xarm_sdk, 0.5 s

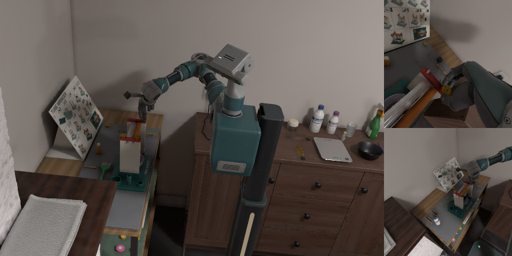R 421 -338 258, -1 -1 -100, 29 -96 1, 18, tips 14 30 124, 25 62 125, 6 65 125, -10 43 56, -22 42 51. Base. Camera 209 1233 1194, -1 -85 -52, -99 -5 10
arm.set_servo_cartesian([420.7, -338.3, 258.4, 179.4, 0.8, 17.0])
arm.set_gripper_position(162)
arm.move_thumb(13.8, 30.4, 123.8)
arm.move_index(24.5, 62.2, 124.8)
arm.move_middle(6.4, 65.4, 125.2)
arm.move_ring(-10.1, 42.6, 56.3)
arm.move_little(-21.8, 41.8, 51.4)
base.move(0.0, 0.0, 0.0)

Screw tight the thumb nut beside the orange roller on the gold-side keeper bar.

arm.set_servo_cartesian([418.8, -338.0, 259.3, 180.3, 0.8, 38.4])
arm.set_gripper_position(200)
arm.move_thumb(14.1, 27.6, 124.0)
arm.move_index(25.0, 63.9, 125.2)
arm.move_middle(6.5, 67.9, 125.3)
arm.move_ring(-10.5, 42.1, 55.8)
arm.move_little(-21.1, 41.0, 51.7)
